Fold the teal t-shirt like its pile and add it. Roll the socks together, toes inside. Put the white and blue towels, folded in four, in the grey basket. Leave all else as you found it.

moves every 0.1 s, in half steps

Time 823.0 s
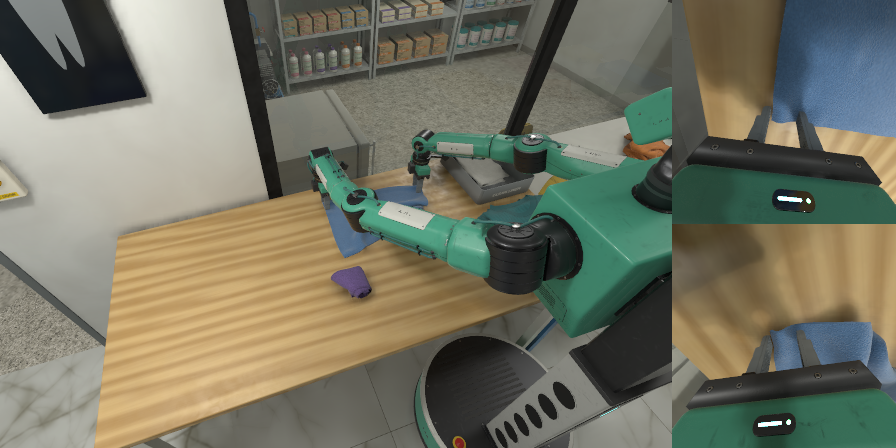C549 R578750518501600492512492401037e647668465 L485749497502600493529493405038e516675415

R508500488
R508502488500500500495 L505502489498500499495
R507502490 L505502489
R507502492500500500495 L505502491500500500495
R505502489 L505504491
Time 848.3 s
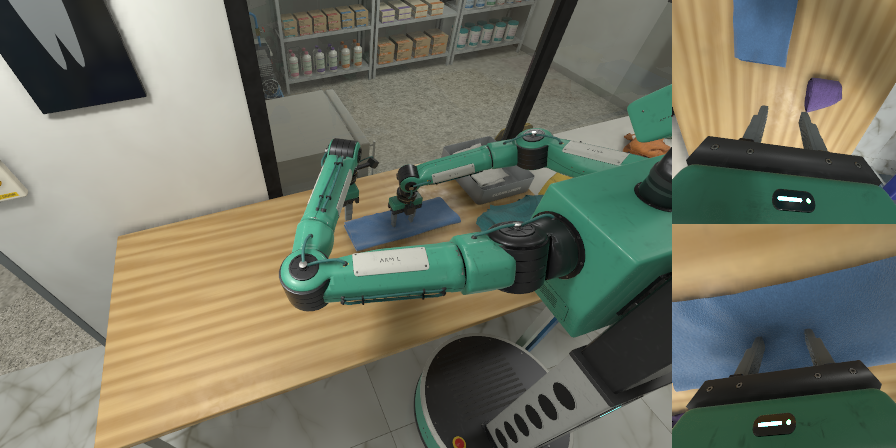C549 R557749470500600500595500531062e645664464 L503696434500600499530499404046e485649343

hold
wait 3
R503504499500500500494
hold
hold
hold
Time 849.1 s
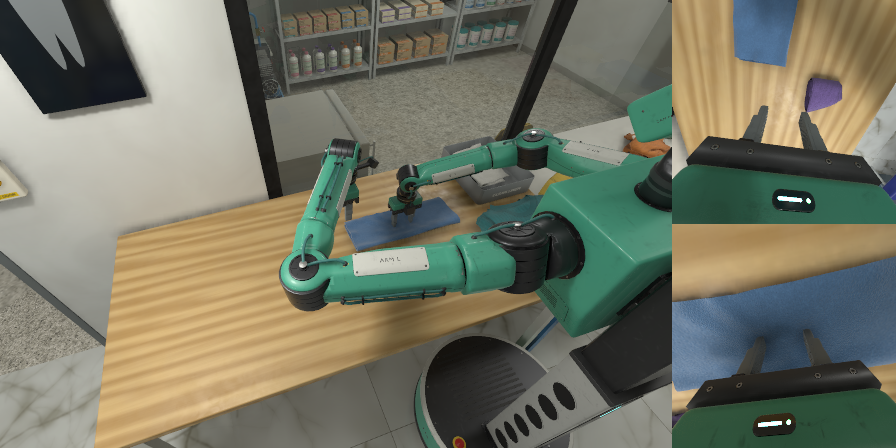C549 R557749470500600500595500531056e645664464 L503696434500600499530499404046e485649344

R504504499500500500494
hold
hold
hold
R504502499500500500494
R504504499
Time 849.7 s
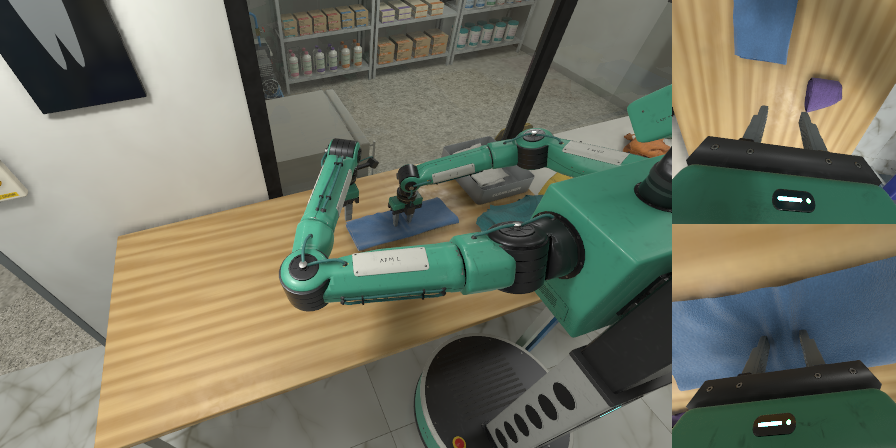C549 R557749470500600500595500531045e646664464 L503696434500600499530499404046e485649344

hold
hold
R503504499500500500494
hold
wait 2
R505504497500500500494
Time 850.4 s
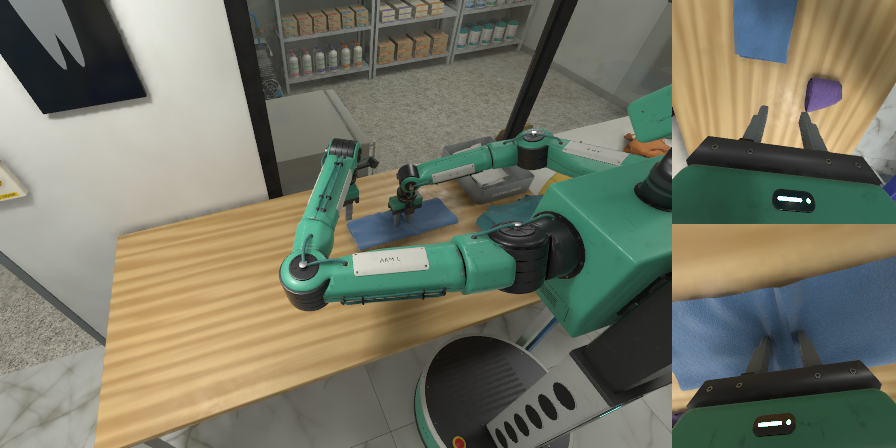C549 R557749470500600500595500531039e645664464 L503696434500600499530499404046e485649344

hold
hold
hold
R503504499501500498494
hold
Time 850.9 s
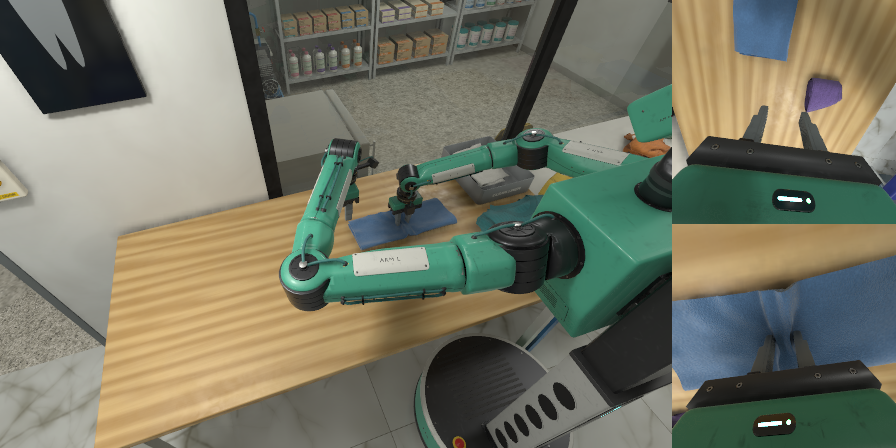C549 R557749470500600500595500531028e645664464 L503696434500600499530499404046e485649344

hold
hold
R504504499500500500494
hold
hold
hold
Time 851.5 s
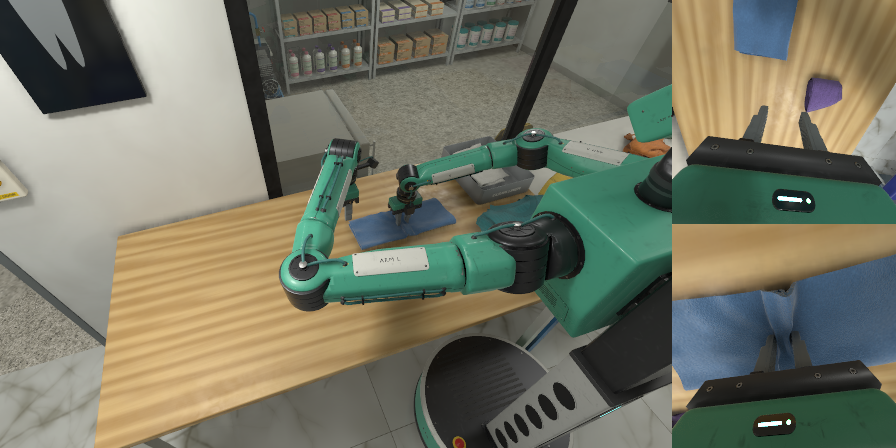C549 R557749470500600500595500531023e645664464 L503696434500600499530499404046e485649344

R503504499500502500493
hold
hold
hold
R504504499500500500493
hold
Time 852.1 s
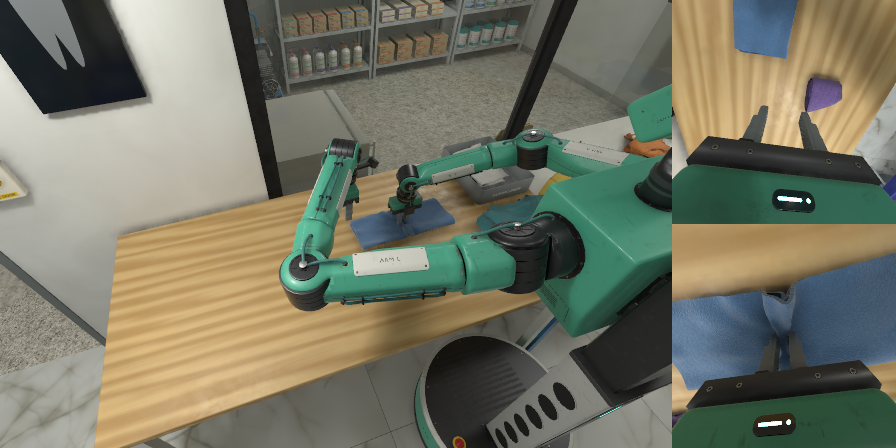C549 R557749470500600500595500531014e645664464 L503696434500600499530499404046e485649344

hold
hold
R504506499500500500493
hold
R504504499
hold
R504504499500500500494
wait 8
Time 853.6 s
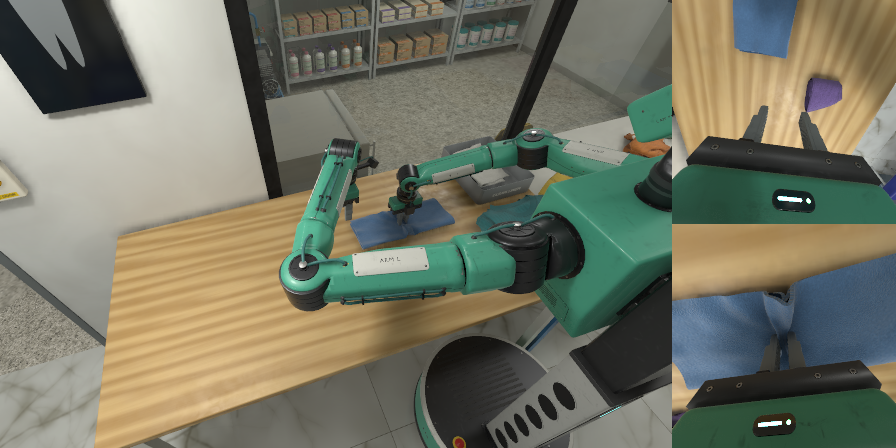C549 R557749470500600500595500531012e645664464 L503696434500600499530499404046e485649344

R503494499
R503488499
R504478499
R505466497
R503456497
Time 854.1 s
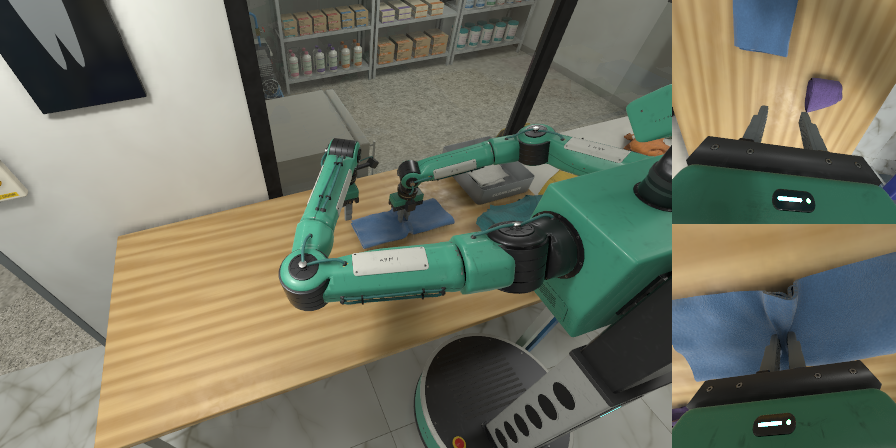C549 R557743470500600500595500531012e646661466 L503696434500600499530499404046e485649343

R503450499
R502448501
R503448499502502501500
R503448499
R503448499
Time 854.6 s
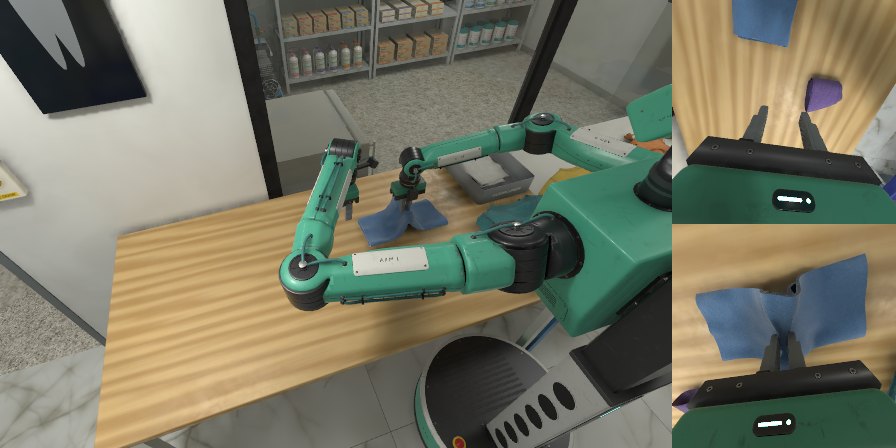C549 R557730470500600501595500530012e648653468 L503696434500600499530499404046e485649343

R503448499
R503448499
R503448499
R503448499
R503448499
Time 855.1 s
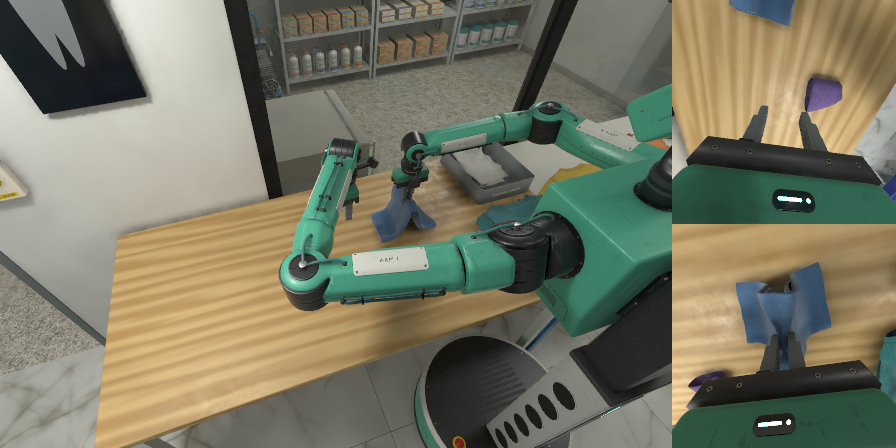C549 R557716470500600501595500531012e649645470 L503696434500600499530499404046e485649343

R504448499
R504448499
R503446499
R503448499
R504448499
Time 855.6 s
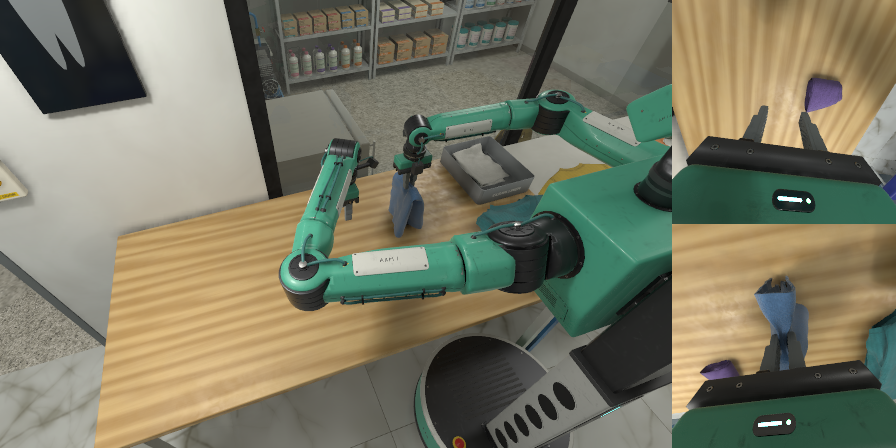C549 R557704470500600501595500531012e650638471 L503696434500600499530499404046e485649343

R505450497
R504450499500502500500
R508450500500506500500
R512448502500510500500
R518446502500512500500
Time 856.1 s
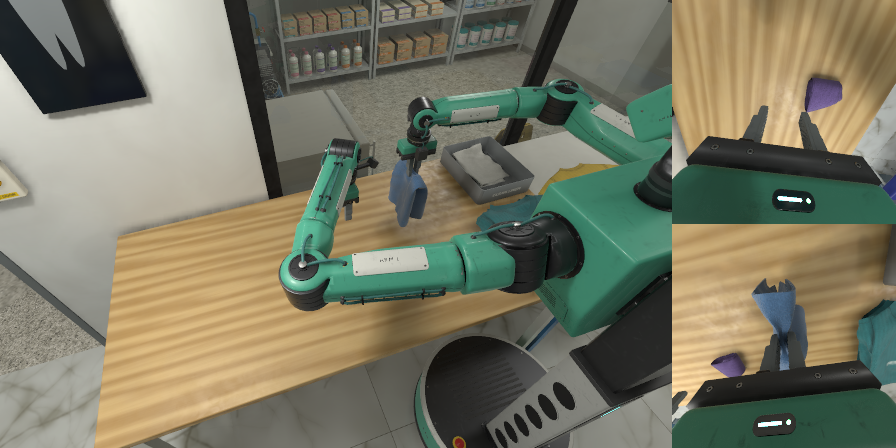C549 R559689470500600501597500526012e652630471 L503696434500600499530499404046e485649343

R524444503500512500500
R529448503500512500500
R532454506500514500500
R534464504500514500500
R534470504500514500500
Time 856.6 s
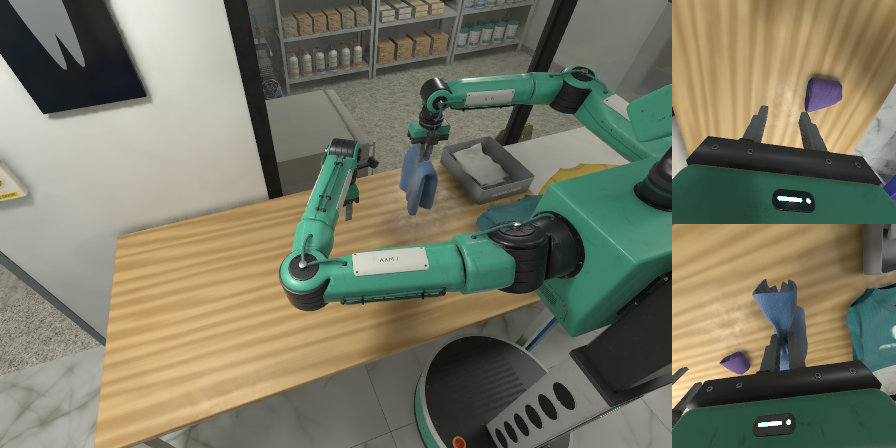C549 R566677472500600501599500515012e660623474 L503696434500600499530499404046e485649343

R532480504500516500500
R532488506502520501500
R532490506503522503500
R532490504503522503500
R534490504503522503500
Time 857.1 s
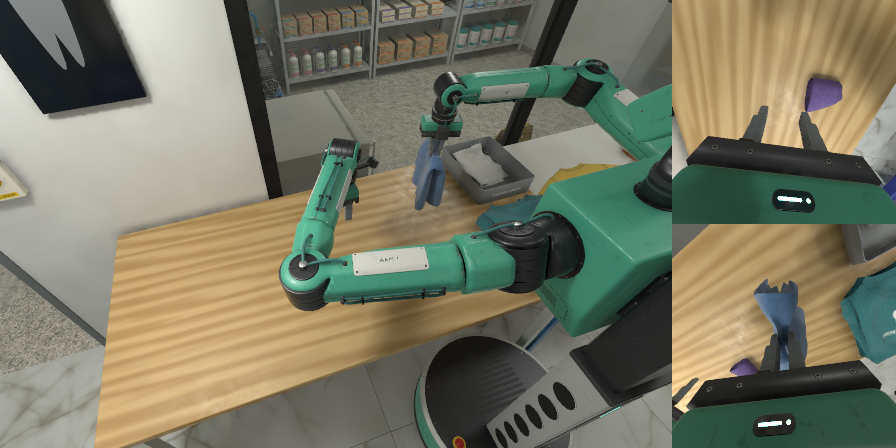C549 R573674474498600503600502499012e668620477 L503696434500600499530499404046e485649343

R536492505501522503500
R536492505501522503500
R534492504504522501500
R523494501502514501500
hold
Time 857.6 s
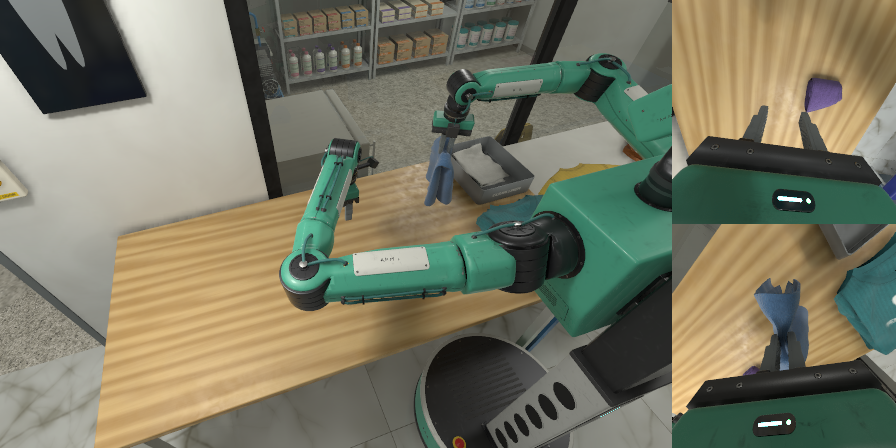C549 R581672475497600505598503481012e676618480 L503696434500600499530499404046e485649343

hold
hold
hold
hold
hold
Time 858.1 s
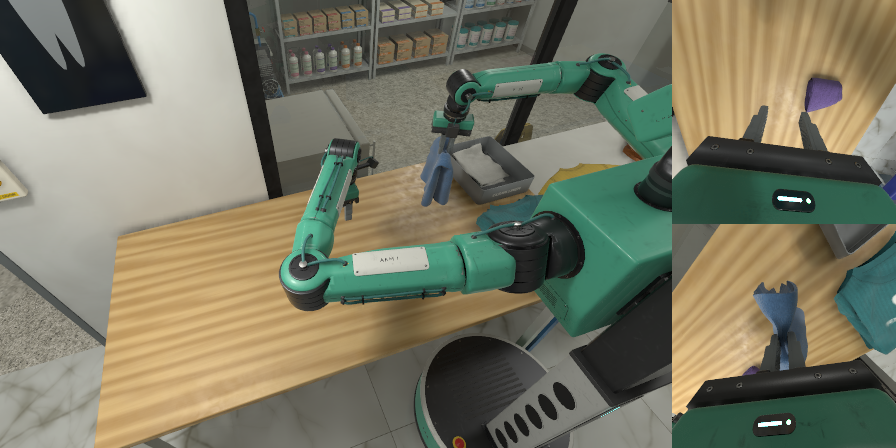C549 R581672475498600505598503481012e676618480 L503696434500600499530499404046e485649343

R518496502502510501500
R534494504503518503500
R540492506503522503500
R542492505503522503500
R541494504503522503500
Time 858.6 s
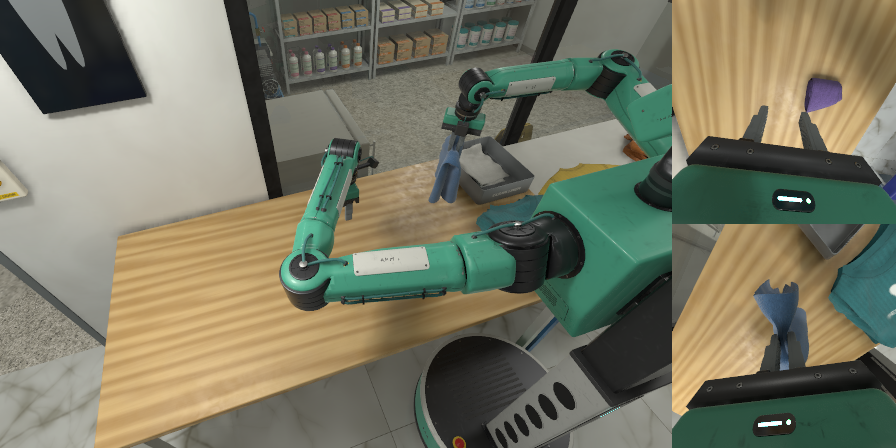C549 R589671476496600508594506468012e684616481 L503696434500600499530499404046e485649343

R541496504504522501500e535486502
R542496505502522501500
R542494505501522503500
R542496505503522503500
R542496505503522503500
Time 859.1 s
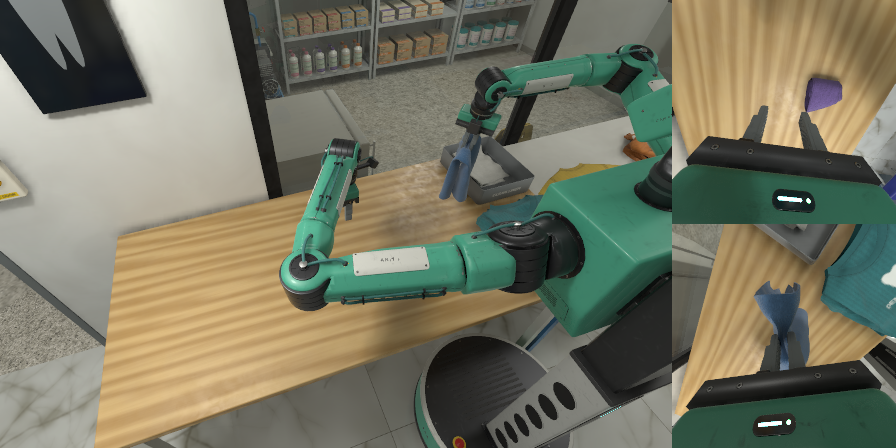C549 R601671478496599512585509448012e695613482 L503696434500600499530499404046e485649343

R544496505503522503500
R545498503504520501500
R545498503503520503500
R547498504501518503500
R549498505501518504500
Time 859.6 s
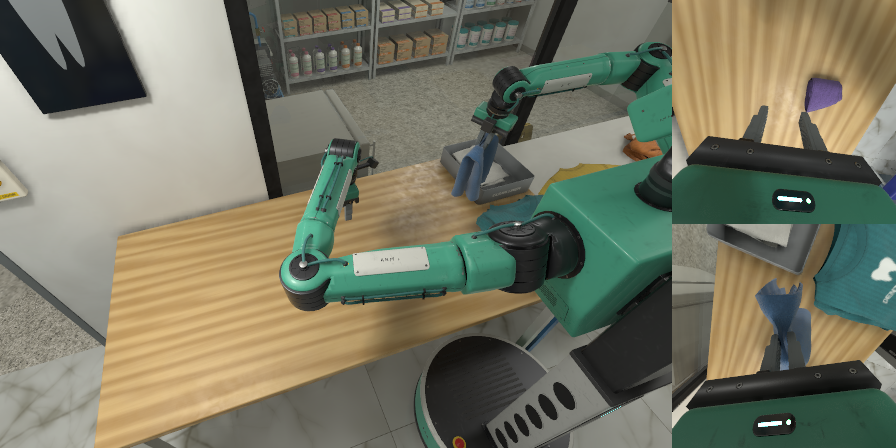C549 R611671480496599514575512435011e707612482 L503696434500600499530499404046e485649343

R549498505503518505500
R549498503503518505500
R550498501503518503500
R552498501503518503500
R554498502501518504500e551498491
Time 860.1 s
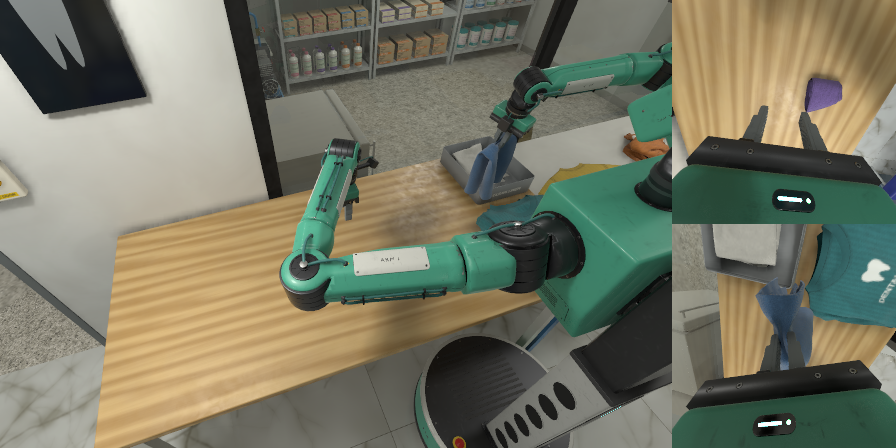C549 R626671481495598518562517424011e720613481 L503696434500600499530499404046e485649343

R554498502501518504500
R553498504503518505500
R553500504503518505500
R554500502503518503500
R554500502503518503500
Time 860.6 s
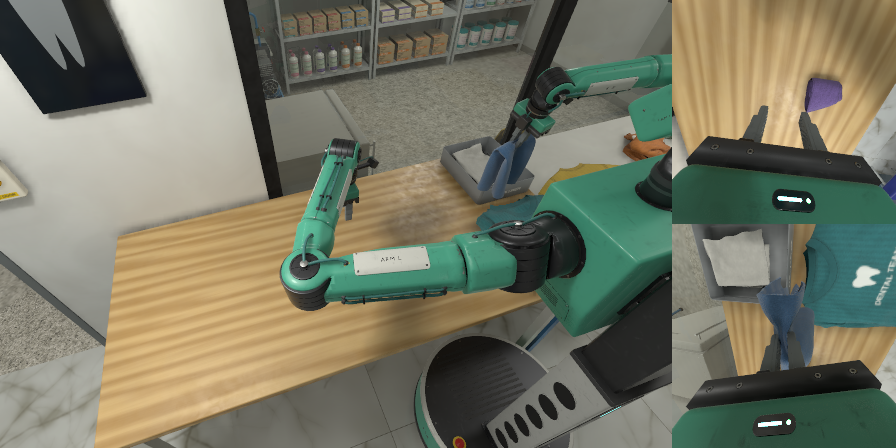C549 R640671482494598521548522415011e735613477 L503696434500600499530499404046e485649343

R554500502501518504500
R553500504501518504500
R553500504503518503500e548504479
R551500503501514503500e549504477
R549502503501510503500e549510477
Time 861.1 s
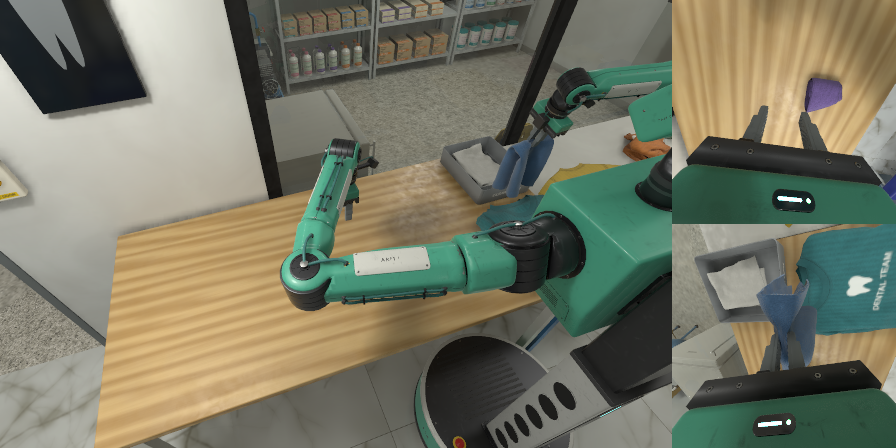C549 R654671484493597523535524410011e750615471 L503696434500600499530499404046e485649343

R549506503501508503500
R549508505501508503500
R545508503499508502500
R539508504499508502500
R529506503
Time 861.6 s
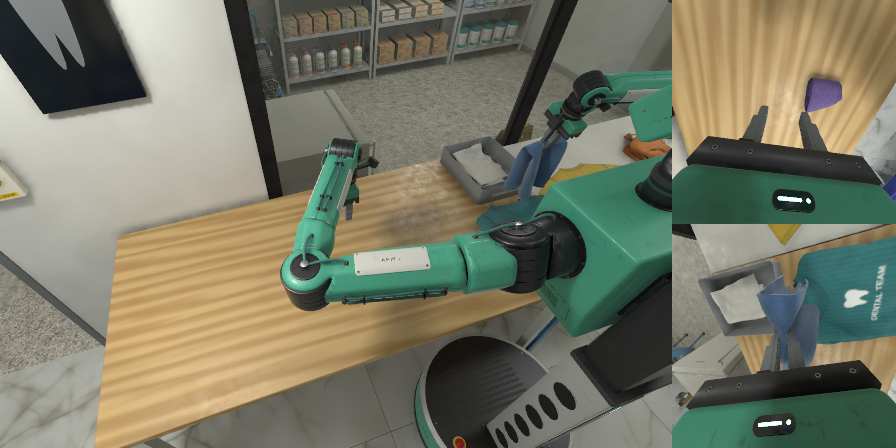C549 R665674485493597524529525408011e761620465 L503696434500600499530499404046e485649343

R519502500502504501500
R511500499
hold
hold
hold
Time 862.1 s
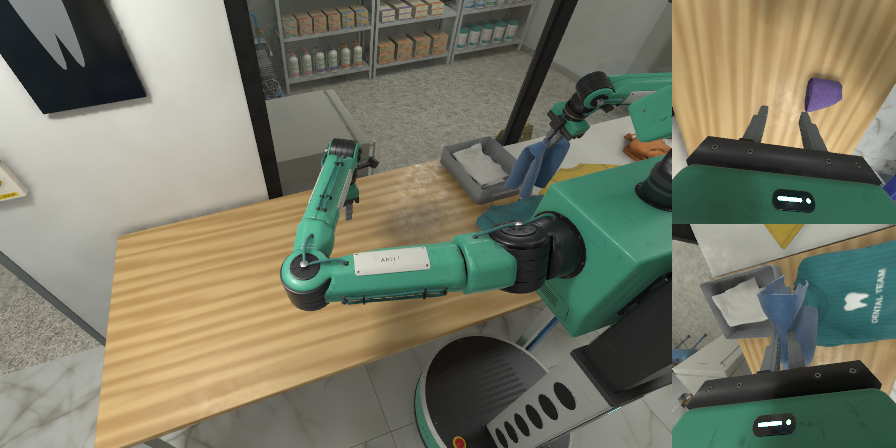C549 R667674486493597525528526408011e764621464 L503696434500600499530499404046e485649343

hold
hold
hold
hold
hold
hold
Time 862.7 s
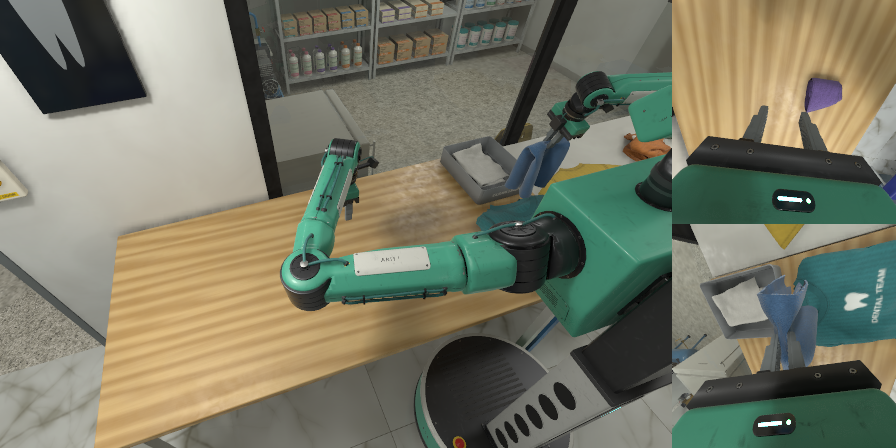C549 R667674486493597525528526408011e764621464 L503696434500600499530499404046e485649343

R500502500499500502500
R499508502
R499512504
R498516508
R495520511
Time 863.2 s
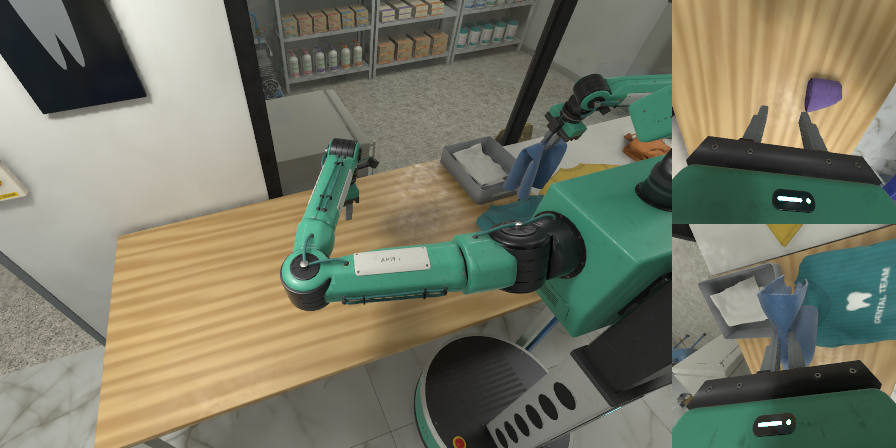C549 R666677487493597525529526408011e763622464 L503696434500600499530499404046e485649343

R495524511501500503500
R496524513
R498524514499500502500e492504506
R497524516498500499500
R497524516498502499500
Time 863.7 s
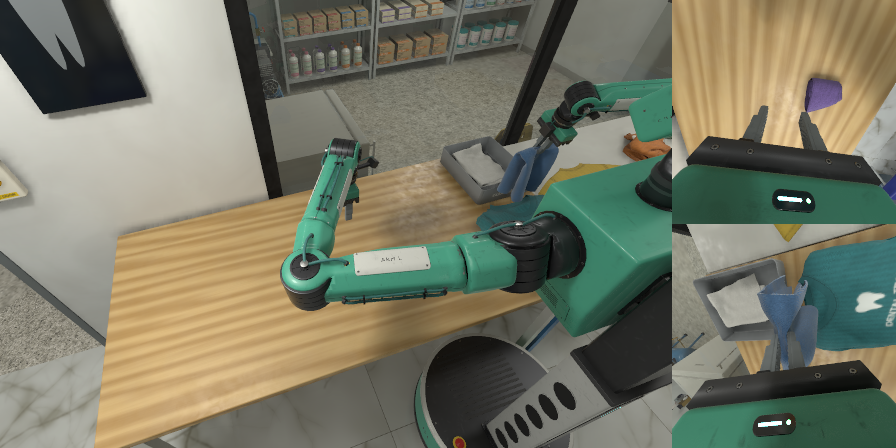C549 R664684491492597524529525408011e761624466 L503696434500600499530499404046e485649343

R497522516
R497520518
R496516520498500499500
R493516521496500499500
R493514523
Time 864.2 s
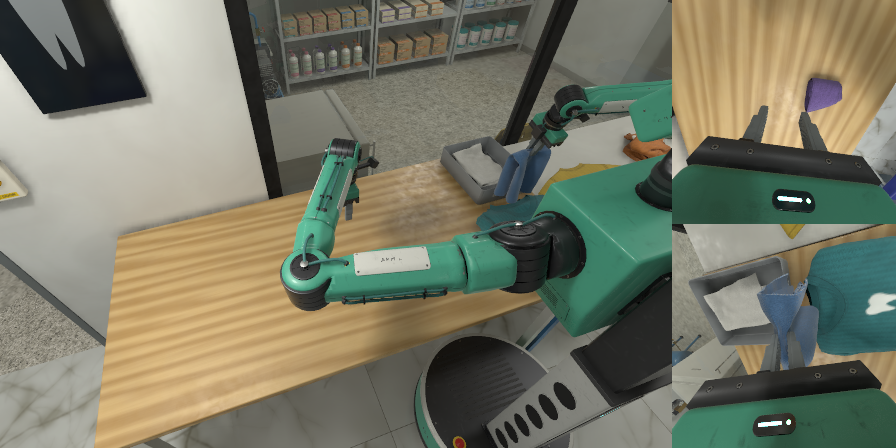C549 R663689496493597522529523407011e758627469 L503696434500600499530499404046e485649343

R494514525497502501500
R494512525496502501500
R495512524
R493510523496500499500
R493510523496500499500
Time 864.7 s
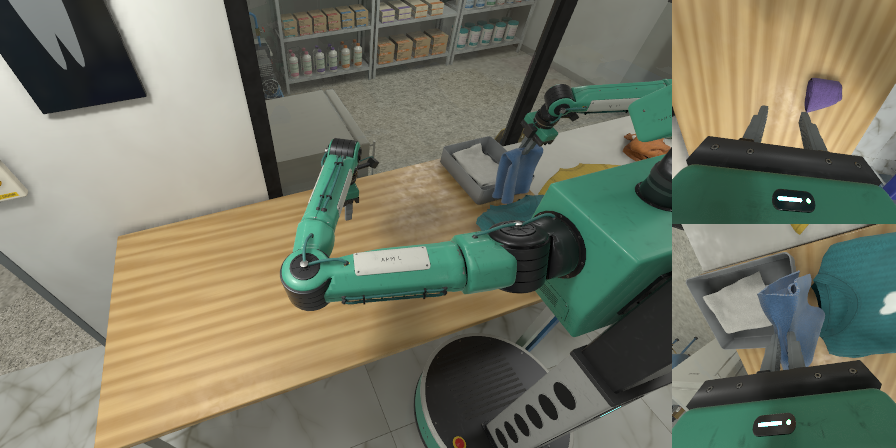C549 R660694504493598519530520407011e754629472 L503696434500600499530499404046e485649343

R494510525496502499500
R494510525494502498500
R494508525494500498500
R494508525496500499500
R494510525496500499500
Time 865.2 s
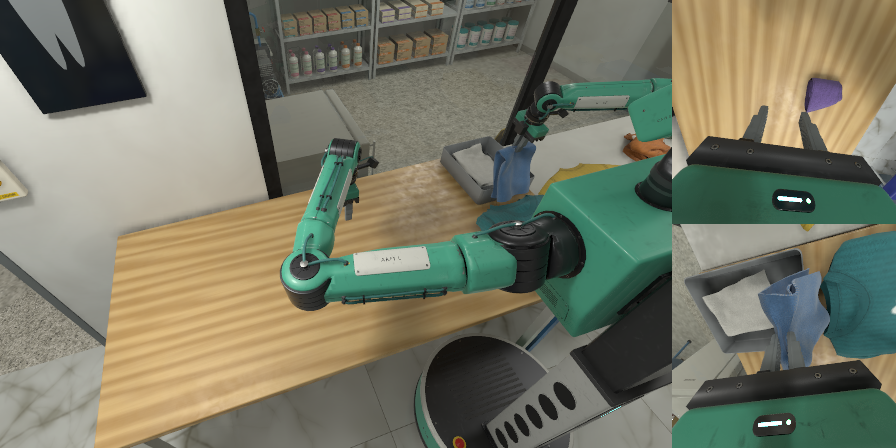C549 R658697512495599514529515406011e749630475 L503696434500600499530499404046e485649343

R492510525494500498500e471500514
R493510523
R495508524496502499500
R494510525494500498500
R494510525494500498500
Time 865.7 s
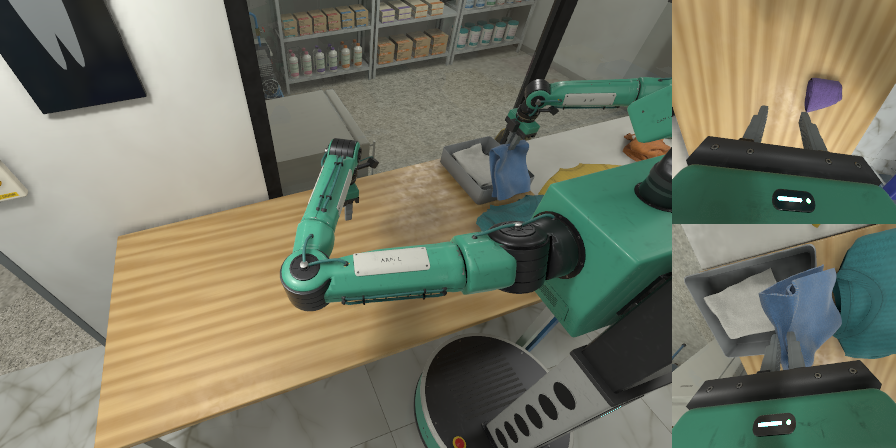C549 R656700519496599510530511405011e743631478 L503696434500600499530499404046e485649343

R494510525494500498500
R494510525
R495510524496500499500
R495510524494500498500
R495512524
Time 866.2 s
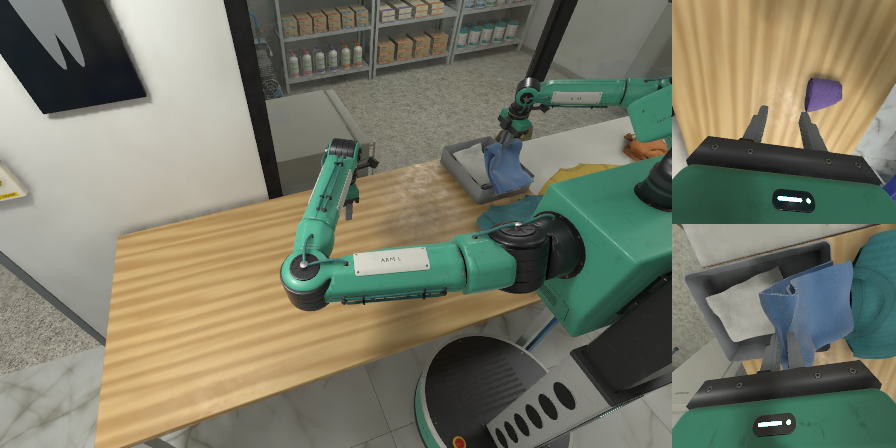C549 R654704526498600505530506405011e737633480 L503696434500600499530499404046e485649343

R493512523496500499500
R495512524
R493514523496500499500
R495514524
R495514524496500499500
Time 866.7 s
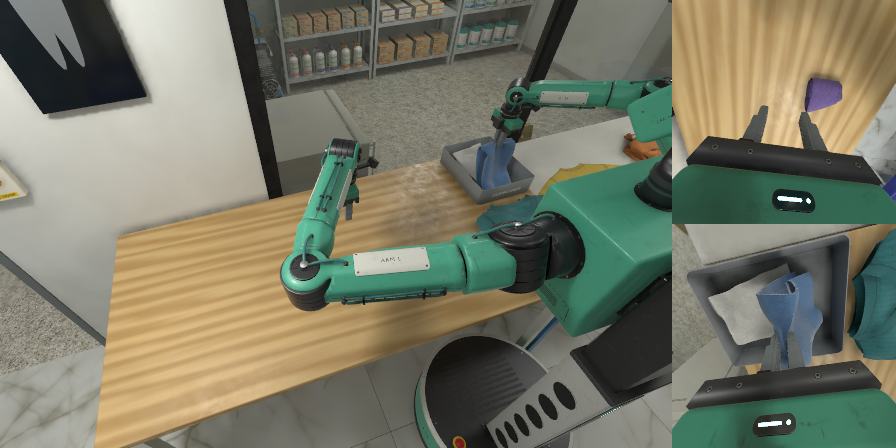C549 R651708533499600502530502405011e730636483 L503696434500600499530499404046e485649343

R495514522
R495516522496502499500
R495516522
R495514522
R493516521
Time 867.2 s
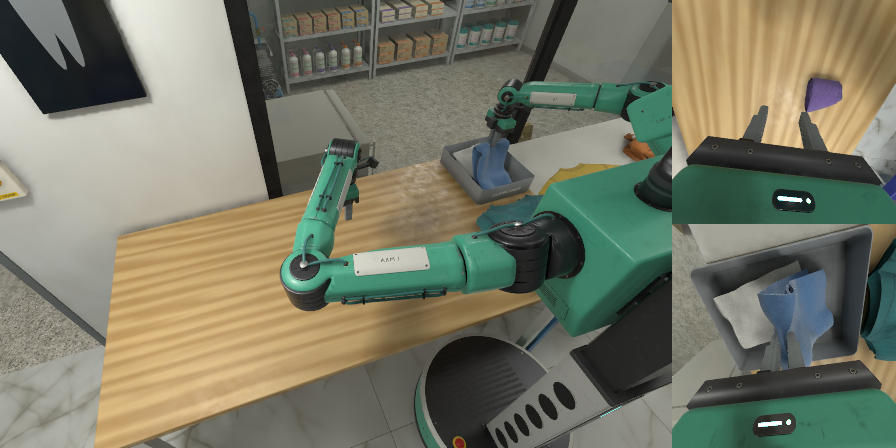C549 R649713540499600500530500404011e724640484 L503696434500600499530499404046e485649343

R495518522
R495518522
R495516522
R495518522
R496520520
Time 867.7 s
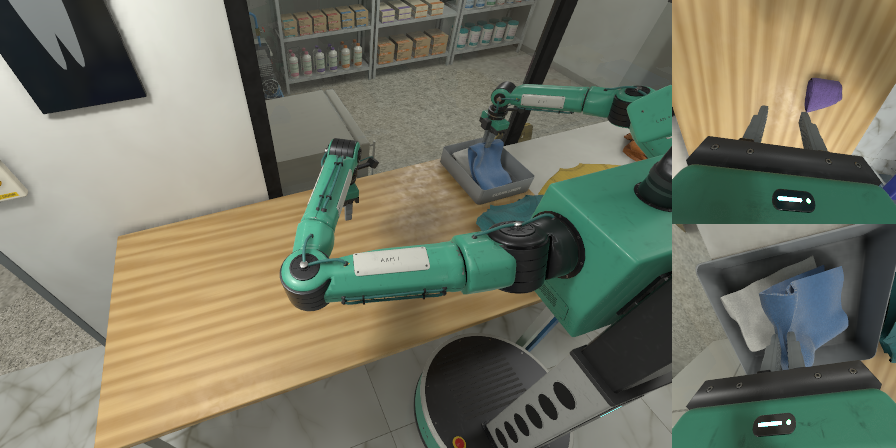C549 R647718546499600500529500404011e717644485 L503696434500600499530499404046e485649343

R497520518
R495520517
R498520514
R499516510
R501510509
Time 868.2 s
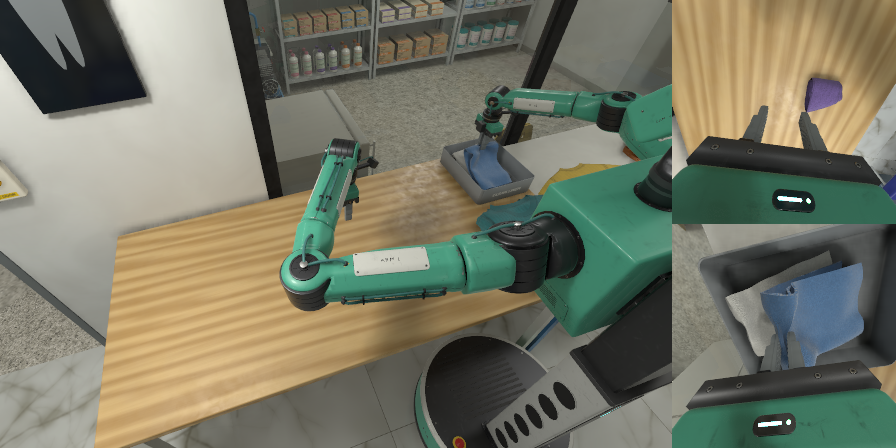C549 R646724550499600500529500404011e711648486 L503696434500600499530499404046e485649343

R501508504
R500504500
hold
hold
hold
R504500501
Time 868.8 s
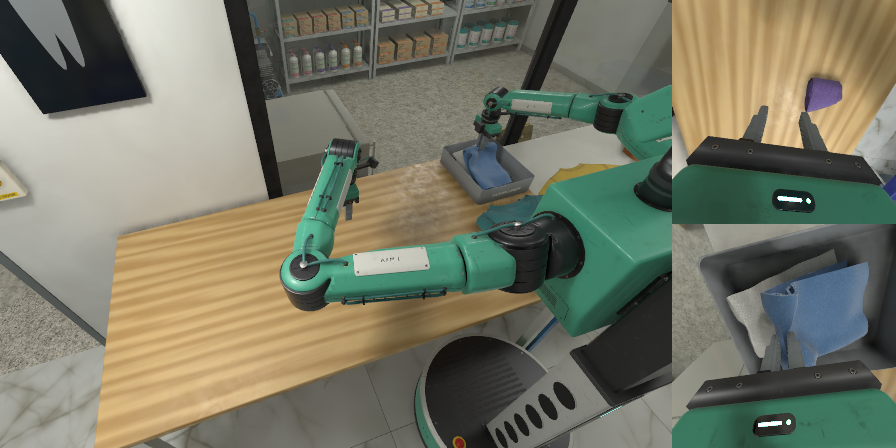C549 R645725552499600500530500404011e709649486 L503696434500600499530499404046e485649343

R503502505
R500506506500498500500
R500508508
R501512511503500499500
R499514510
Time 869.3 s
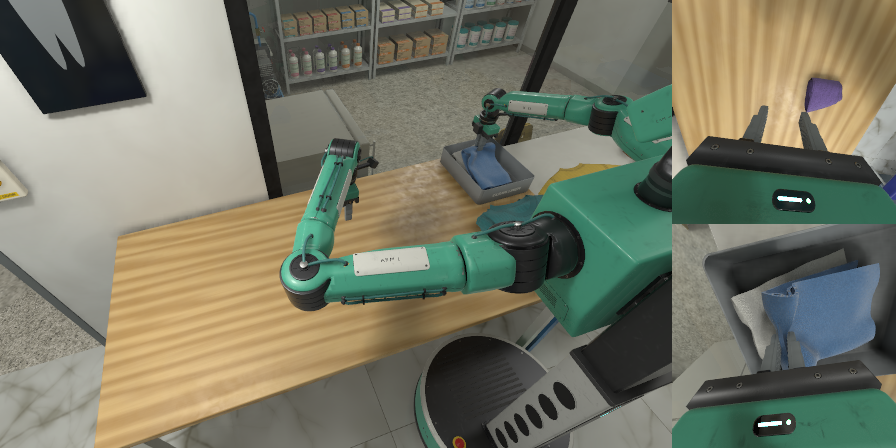C549 R645728555500600501530501405011e706651486 L503696434500600499530499404046e485649343

R499514510502500501500
R499516510
R500516508
R498516508
R500514506
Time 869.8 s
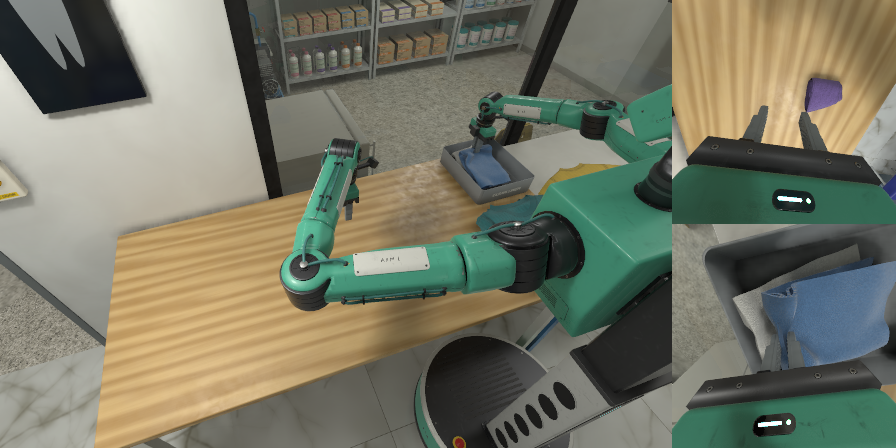C549 R644733558500600501530501405011e701654485 L503696434500600499530499404046e485649343

R501512504
R501510503
R502506501
hold
R503498499
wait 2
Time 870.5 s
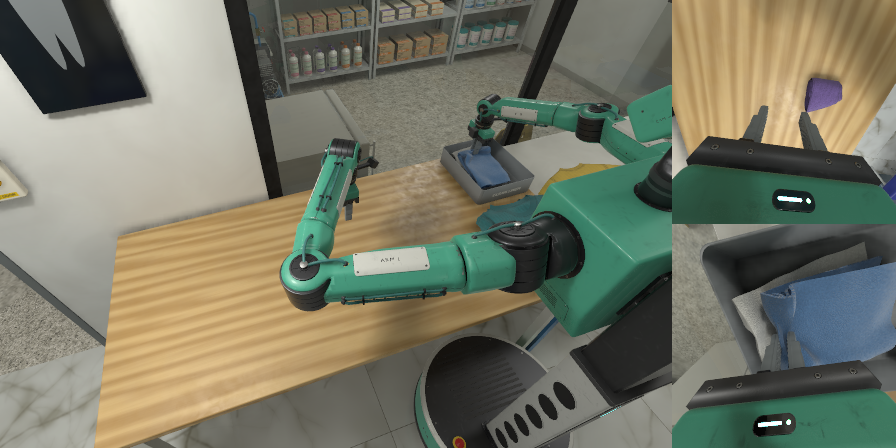C549 R644736558500600501530501405011e699656485 L503696434500600499530499404046e485649343

hold
hold
R503498497
hold
R503498497
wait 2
R503496497500500500505
hold
R503498499500500500510
R503498499
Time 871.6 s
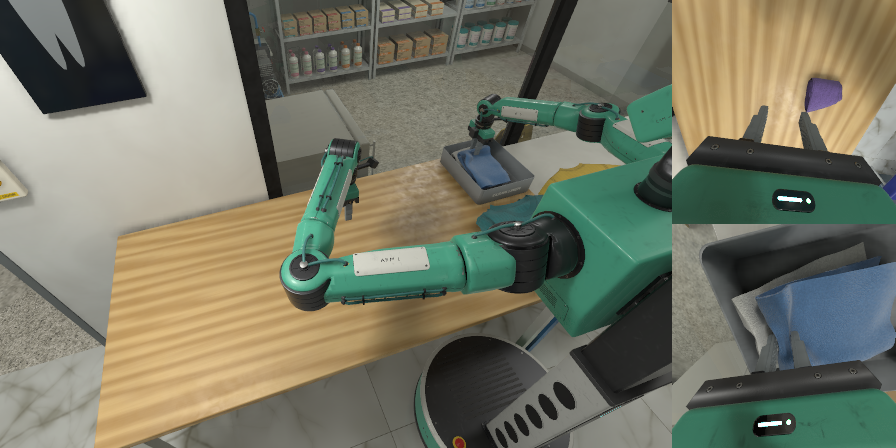C549 R644735558500600501530501405022e699656485 L503696434500600499530499404046e485649343

R501496496500500500490
R503496497502500501490
hold
hold
R501498498500500500507
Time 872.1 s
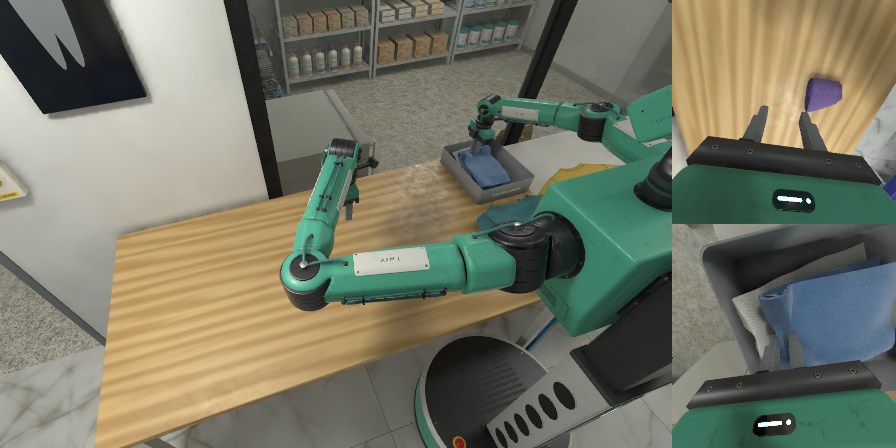C549 R644735558500600502530502405014e700656485 L503696434500600499530499404046e485649343

hold
R503498497500500500506
hold
R503496499
R502492501
